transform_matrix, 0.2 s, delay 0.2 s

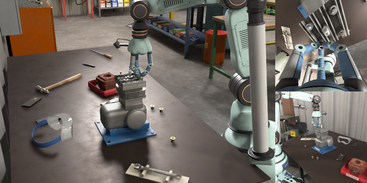R 373 146 264, 0 0 -100, -33 -94 0, 7, tips 0 -11 145, 10 6 145, -10 6 145. Base. Camera -22 1242 711, 32 -86 -41, -94 -34 0
matrix: 0.942 -0.334 -0.003 0.373 -0.334 -0.942 -0.001 0.146 -0.002 0.002 -1.000 0.264; gripper: 0.007; thumb: 0.000 -0.011 0.145; index: 0.010 0.006 0.145; middle: -0.010 0.006 0.145
base: 0.000 0.000 0.000

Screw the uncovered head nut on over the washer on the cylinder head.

matrix: 0.558 -0.830 0.002 0.373 -0.830 -0.558 0.001 0.146 0.000 -0.002 -1.000 0.266; gripper: 0.000; thumb: 0.000 -0.009 0.144; index: 0.007 0.005 0.144; middle: -0.007 0.004 0.144
